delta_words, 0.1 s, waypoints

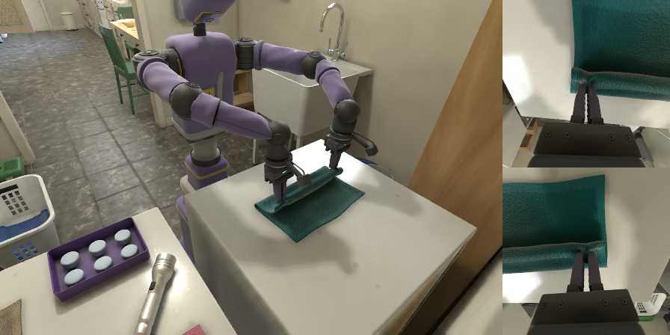R 86 504 559, 10 99 -11, -77 1 -63, 6. L 266 504 708, -1 100 0, -78 -1 -63, 4. Camera 570, 1 59 80, 100 -2 0

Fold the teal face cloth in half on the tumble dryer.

R right 19 down 21 near 28 tipnear 2 tipright 1 close 1 L right 22 down 20 near 24 tipright 1
